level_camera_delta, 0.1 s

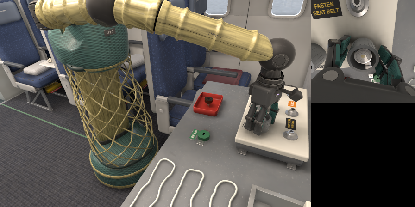R 298 466 527, 0 100 -1, -79 0 -61, 68. Camera 553, -5 56 83, 100 10 0

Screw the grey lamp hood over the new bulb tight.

R500500500500543500475
